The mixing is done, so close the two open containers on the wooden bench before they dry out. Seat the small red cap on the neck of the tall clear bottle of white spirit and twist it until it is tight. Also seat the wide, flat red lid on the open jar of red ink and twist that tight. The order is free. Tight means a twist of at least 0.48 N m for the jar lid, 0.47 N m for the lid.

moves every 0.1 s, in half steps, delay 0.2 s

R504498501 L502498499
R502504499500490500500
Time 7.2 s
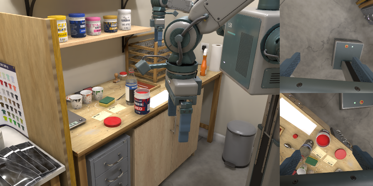C524 R524577588500600500510500401110e592539647 L525585382500600500490500600110e592471362

R496516501498474501500e483552499
R487532500499450503500e487542500
R478546499497430505500e487546500
R470556499498416507500e480582496
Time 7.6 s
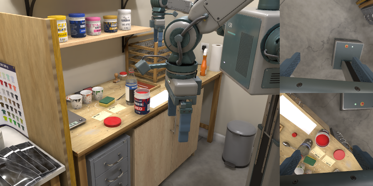C524 R523580588500600499522499402110e590543647 L525585382500600500490500600110e591471363

R465562495497408509500e465634484
R457564491497406511500e456670475
R450566489498406513500
R444568489499408515500
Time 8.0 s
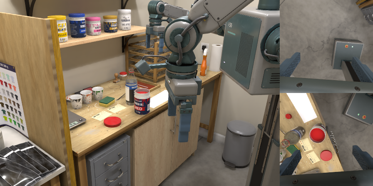C524 R517589588496600497565500424110e586560645 L525585382500600500490500600110e591471363

R439570489501412515500
R435570488501416516500
R430572486503418516500
R425576485504420518500
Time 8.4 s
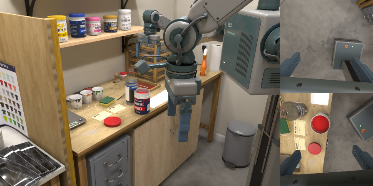C524 R507601586491599493593506464110e579584638 L525585382500600500490500600110e591471363

R423580484506424517500
R420584482507426515500
R419588479509430514500
R419594472512430511500 L504498499
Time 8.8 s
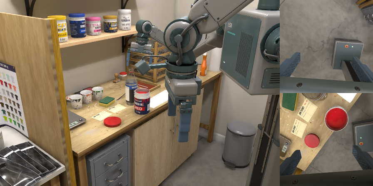C524 R496612584487599490599514502110e575600628 L525585382500600500490500600110e591471363

R419600466513432508500
R421606459514432504500
R424612450515432499500
R427616438516430497500
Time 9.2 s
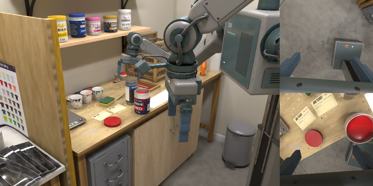C524 R481630579486598490588517544110e565621604 L525585382500600500490500600110e592471363

R433618427516428492500
R442608422518432490500
R456592424517440488500
R467570433513450489500
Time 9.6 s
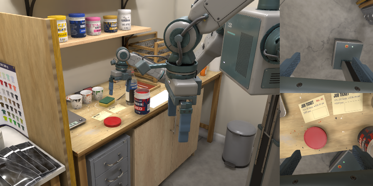C524 R471647570492599493568511572110e558629586 L525585382500600500490500600110e592471362

R480552448510462492500
R489532466507474496500
R496516482
hold
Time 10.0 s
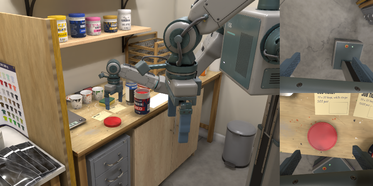C524 R465659560499600499546501589110e552633567 L525585382500600500490500600110e592471362

hold
hold
hold
hold
hold
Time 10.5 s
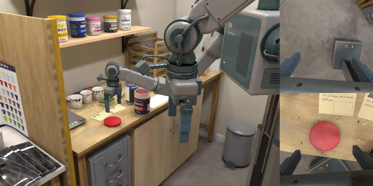C524 R465660558500600500542500591110e551633563 L525585382500600500490500600110e592471362

R503496503
hold
R503496503
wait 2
R494522500
R487548498499500498500
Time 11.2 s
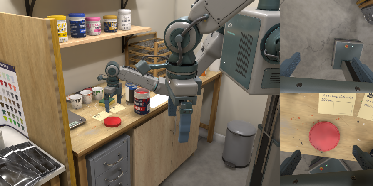C524 R465660558500600500543500590110e551633564 L525585382500600500490500600110e592471362

R484576497
R487590498
R494586500
R498574501
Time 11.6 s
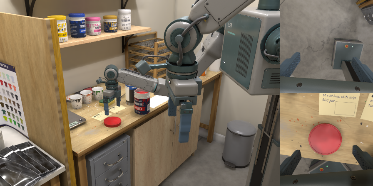C524 R463666558500600500543500591110e551633562 L525585382500600500490500600110e592471362

R503554501
R503540501
R503526501
R502518499
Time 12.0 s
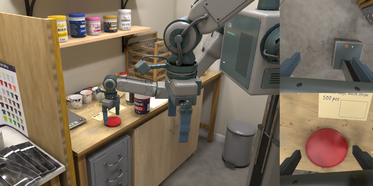C524 R462680558501600500543500590110e552634560 L525585382500600500490500600110e592471362

hold
hold
hold
R503498501500502500460
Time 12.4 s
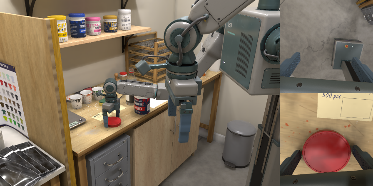C524 R462683558501600500543500590110e553635560 L525585382500600500490500600110e592471362

R501496502500502500460
R501498502500500500460
R501496502500500500460
R503498501500500500490
R503498501500500500490
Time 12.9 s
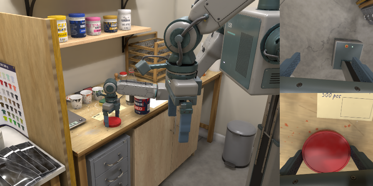C524 R462683558501600500543500590097e552635560 L525585382500600500490500600110e592471362

R503498501500500500490
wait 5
R503474501
R506450504499500503500
R515418514500496506500
R530400526501494510500
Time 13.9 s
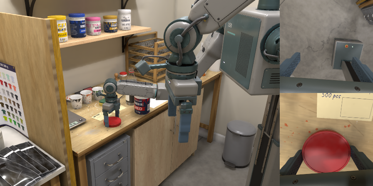C524 R462683558501600500543500590097e553635560 L525585382500600500490500600110e592471362

R542390539504490518500
R549388547504488524500
R554390549506486525500
R558392552508486523500
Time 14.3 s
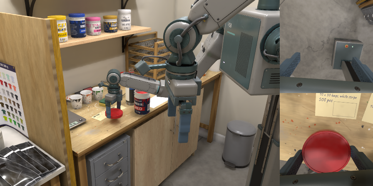C524 R466669561495600501541501591097e556636566 L525585382500600500490500600110e592471362

R563396555508486516500
R568402559508486510500
R577414565506486504500
R587430570506486498500
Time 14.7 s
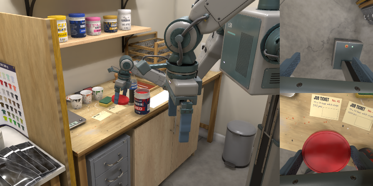C524 R476649570481598504532502595097e567635584 L525585382500600500490500600110e592471362

R598448577503486489500
R604466577499488479500
R600480572497488472500
R588490561494490470500
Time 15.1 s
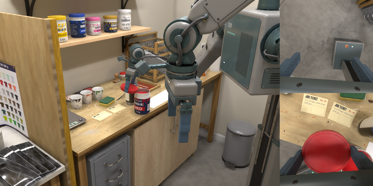C524 R487639580480598505526500597097e574628601 L525585382500600500490500600110e592471362

R568496547491492473500
R551498533493496479500
R532498521494498487500
hold
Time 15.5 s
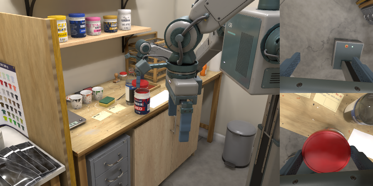C524 R502637591495600502519499598097e583613621 L526585382500600500490500600110e592471362

hold
hold
hold
hold
